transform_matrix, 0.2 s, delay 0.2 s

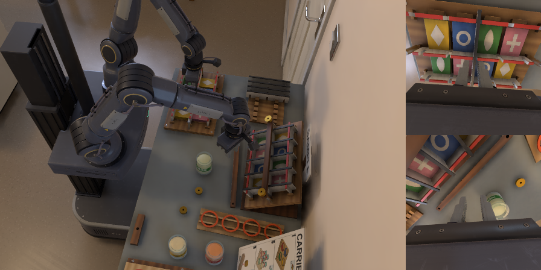R 522 -150 132, 0 0 -100, -64 -76 0, 26. L 356 156 92, 1 0 -100, -5 -100 0, 16. Base. Camera 482 -830 1245, -5 55 -83, 99 11 1
right matrix: 0.765 -0.644 -0.001 0.522 -0.644 -0.765 0.000 -0.150 -0.001 0.001 -1.000 0.132; gripper: 0.026
left matrix: 0.999 -0.053 0.011 0.356 -0.053 -0.999 0.003 0.156 0.011 -0.003 -1.000 0.092; gripper: 0.016
base: 0.000 0.000 0.000

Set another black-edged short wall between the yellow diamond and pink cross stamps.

right matrix: 0.765 -0.644 -0.002 0.522 -0.644 -0.765 0.000 -0.150 -0.001 0.001 -1.000 0.131
left matrix: 0.998 -0.062 0.001 0.448 -0.062 -0.998 0.002 0.170 0.001 -0.002 -1.000 0.104
